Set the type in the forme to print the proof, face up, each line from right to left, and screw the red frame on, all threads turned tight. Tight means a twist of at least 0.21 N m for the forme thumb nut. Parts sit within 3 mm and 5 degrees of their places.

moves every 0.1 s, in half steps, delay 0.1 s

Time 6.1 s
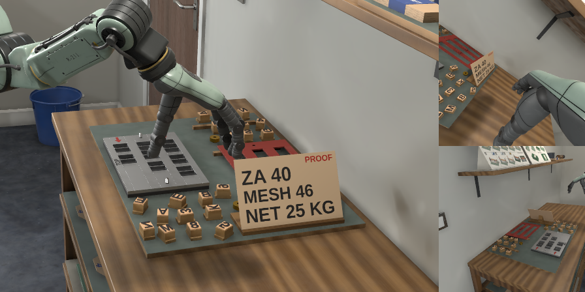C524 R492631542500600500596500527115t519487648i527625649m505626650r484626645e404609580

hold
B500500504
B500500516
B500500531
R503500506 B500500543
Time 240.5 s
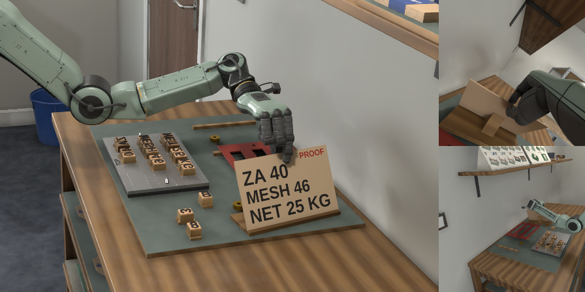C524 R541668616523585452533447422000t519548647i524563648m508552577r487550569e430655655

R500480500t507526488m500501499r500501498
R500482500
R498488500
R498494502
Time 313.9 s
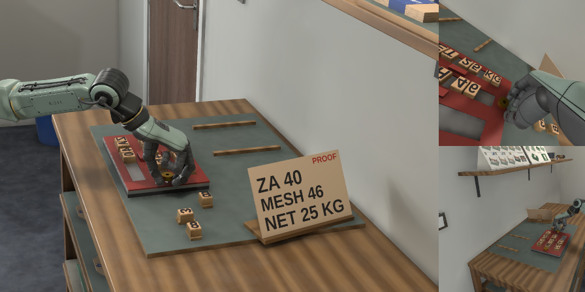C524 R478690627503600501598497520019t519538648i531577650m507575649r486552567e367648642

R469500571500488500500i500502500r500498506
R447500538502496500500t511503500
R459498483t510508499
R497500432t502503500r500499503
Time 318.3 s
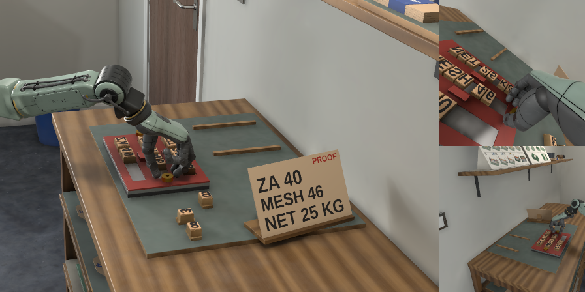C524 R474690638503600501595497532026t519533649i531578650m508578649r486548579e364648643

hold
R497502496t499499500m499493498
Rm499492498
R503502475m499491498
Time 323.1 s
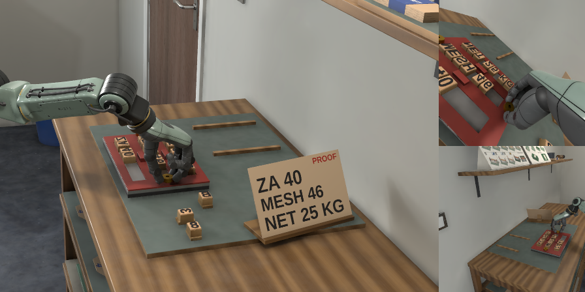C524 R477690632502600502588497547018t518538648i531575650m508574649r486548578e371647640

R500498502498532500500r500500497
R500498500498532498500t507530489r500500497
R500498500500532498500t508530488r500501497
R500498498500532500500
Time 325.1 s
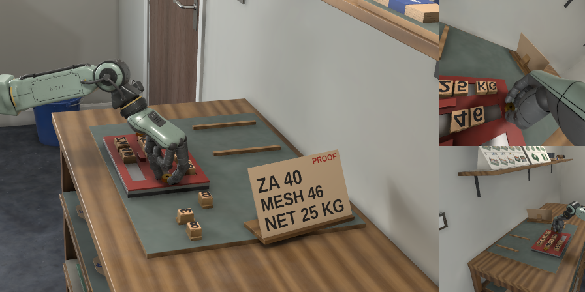C524 R476690633503600499592497461015t516540648i532573649m507574649r486552567e360648645

hold
Rt511523492i497488496m500489495
Rt504508498i499496499m500496499
Rt499500500i500501500m500501500
Rt500499500
Ri499500500m500501500
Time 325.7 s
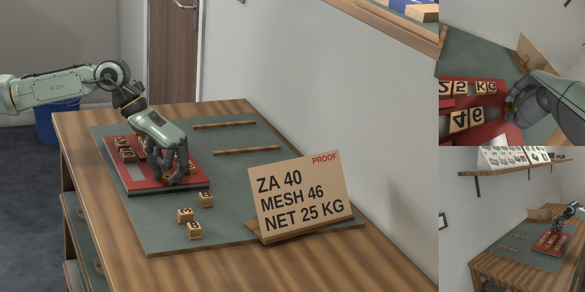C524 R476690632503600499592497460019t516537648i533575650m507575650r486552567e360648645

R498500498500502500500t500500499i499500499m500501500
Rt500498499i500502499m500503500
Rt501493500i499506499m500506500r500498504
Rt502493501i499506500m501505500r500497507
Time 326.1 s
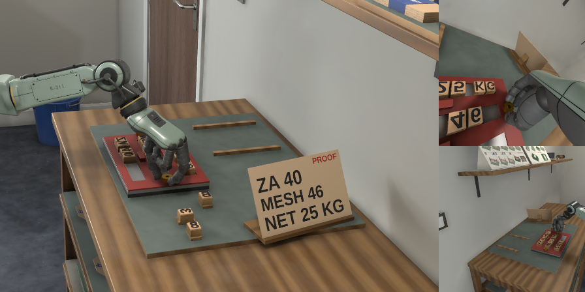C524 R476690632503600499591497459023t516536647i532578649m507577649r486552567e360648645

Rt503496501i499504501r500497508
Ri499501501r500499507
Rr500500505
Rr500500504
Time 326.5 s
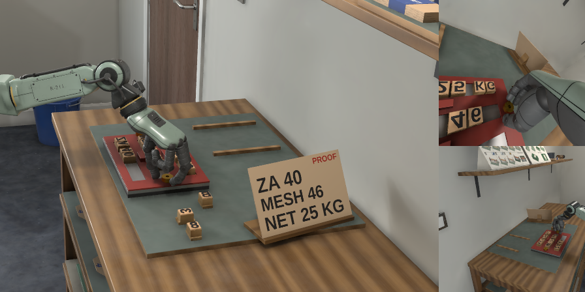C524 R476690632503600499591497459033t519530648i531583650m508581650r486549577e360648645

Ri500499500
R500498500500496500500
R500498500500476500500
R502500500500456500500
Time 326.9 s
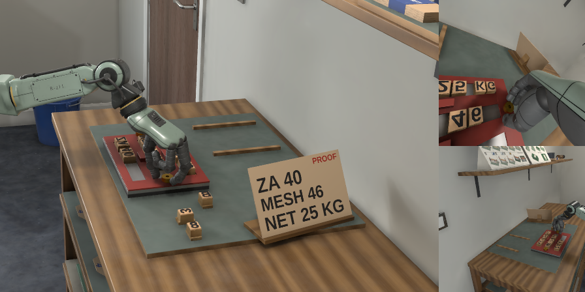C524 R476690632503600499593497462032t519530648i531582650m508581650r486549580e360648645

R502500500500448500500
R502500500500446500500
R500500500500444500500
R500500498500442500500
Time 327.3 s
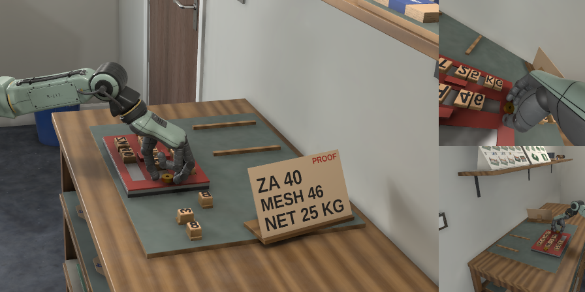C524 R476690632503600500600497501032t519530648i531582650m508581650r486549580e361648644

R501500496500440500500
R503500495502438500500
R503500495502440500500
R502498498500462500500
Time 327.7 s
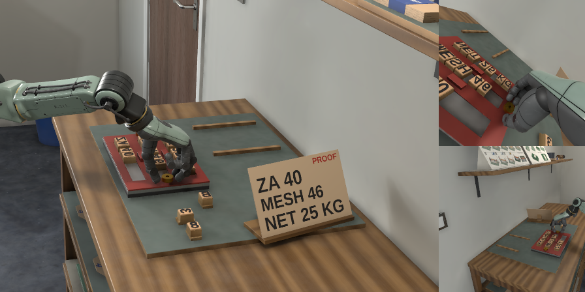C524 R477690632503600502589496546032t519530648i531582650m508581650r486549580e369647641

hold
hold
hold
Rt500501500i500498500m500499500
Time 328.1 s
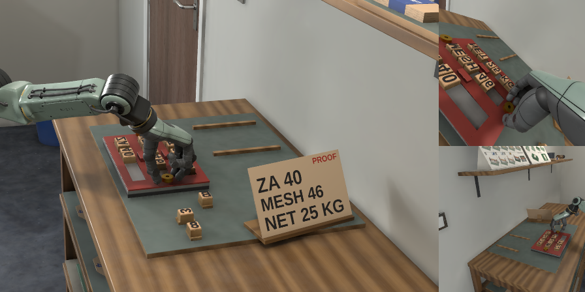C524 R477690632503600502583497555032t519530648i531582650m508581650r486549580e373647639

R502502500t500504500i500495500m500496500
R502504500i500495500
R500502500t500504500i500495500m500496500
Rt500504500i500499500m500496500
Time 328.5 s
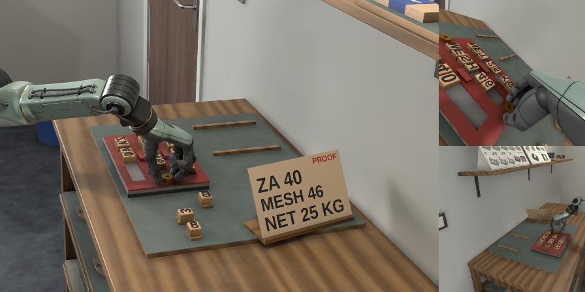C524 R477690632503600502583497555025t519533648i531578650m508578650r486549580e373647639

Rm500496500
Rt500504500m500496500
Rt500499500m500496500
Rm500499500
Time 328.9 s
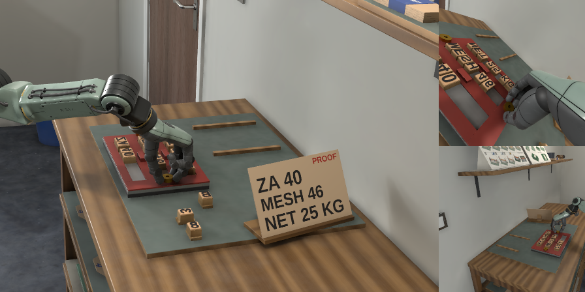C524 R477690632503600502583497555020t519536649i531578650m508573650r486549580e373647639

Rt501511497i499492498m500496498r500500499
Rt502522494i498488497m500491496r500500496
Rt502523492i498487496m500490495
Rt503523493i498487496r500500496
Rm499490496r500500497
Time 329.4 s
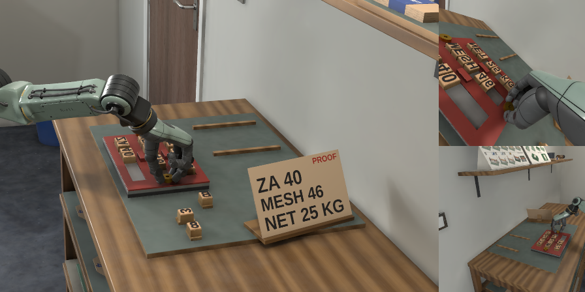C524 R477690632503600502583497555017t519539648i531577650m508572649r486549576e373647639

Rr500500497
R500500500500512500500r500501497
R498500500500526500500
R498500500500532500500t503523492i498486496r500501497
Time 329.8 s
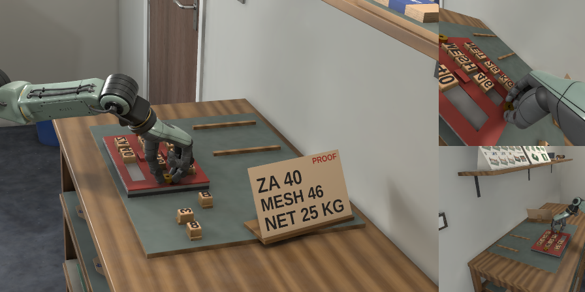C524 R477690632503600502587497550016t519539648i531576650m508571649r486549572e372647640

R498500500500532500500t504524491m500489495r500501497
R498500500500532500500t506527490i497485495m500487494r500501497
R498500500500532500500t508530488i496484494m499485493r500501498
R498500500500532500500r500501498
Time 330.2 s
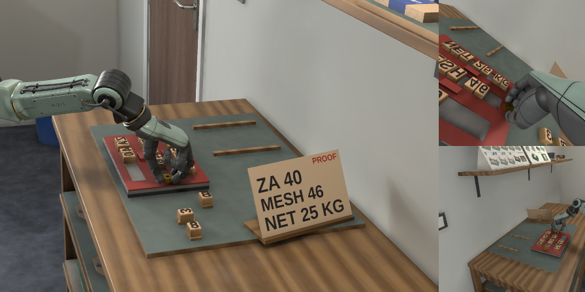C524 R477690632503600501596497527015t516539648i532575650m508572650r486551569e366648642

R498498502500532500500i497484494
R499498504498532500500t510529489i497482494m500490495
R498498502498530500500
R500498502500520500500
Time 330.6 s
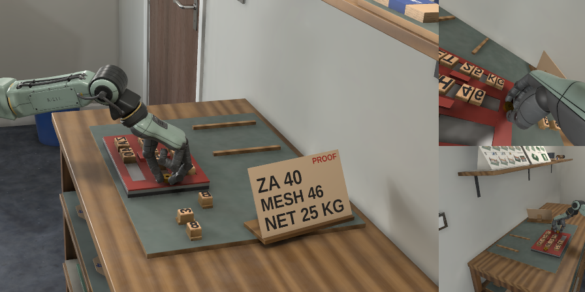C524 R476690632503600500600497504012t513541647i532575650m507569648r486551567e362648644

Rt514528489m500489495
hold
hold
R498498502500512500500t516528489i496482493
